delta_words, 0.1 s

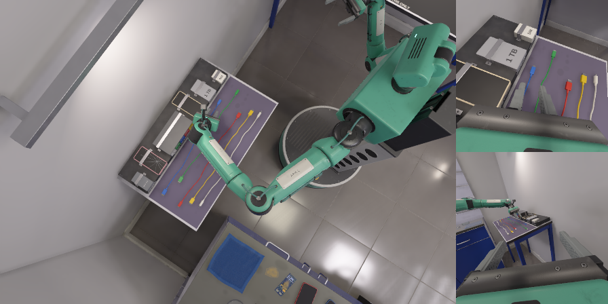R 471 1184 833, -90 7 -43, -43 2 90, 110. L -81 1313 407, 24 72 66, 94 0 -34, 28. Base. Camera 2238, -1 99 16, 100 1 0

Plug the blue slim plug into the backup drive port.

R right 0 tipaway 0 L right 3 down 12 away 23 cw 7 B500500500
